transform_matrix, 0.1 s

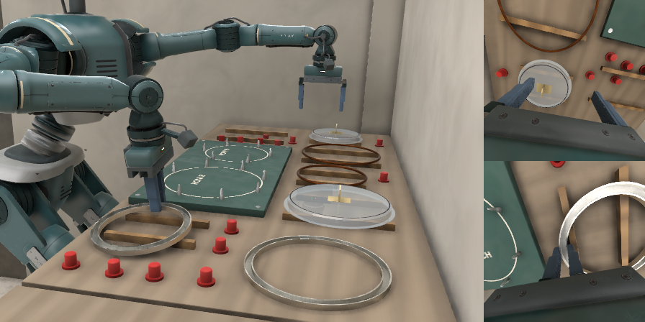R 347 -318 34, 9 11 -99, -1 -99 -11, 14. L 607 385 122, 1 1 -100, -100 1 -1, 110. Base. Camera 672 -1168 372, -19 94 -27, 98 20 3
right matrix: 0.996 -0.005 0.087 0.347 -0.015 -0.994 0.109 -0.318 0.086 -0.110 -0.990 0.034; gripper: 0.014
left matrix: -0.011 -1.000 0.005 0.607 -1.000 0.011 0.013 0.385 -0.013 -0.005 -1.000 0.122; gripper: 0.110
base: 0.000 0.000 0.000

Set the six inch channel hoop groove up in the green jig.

right matrix: 0.996 -0.005 0.087 0.347 -0.014 -0.994 0.110 -0.318 0.086 -0.111 -0.990 0.040; gripper: 0.000
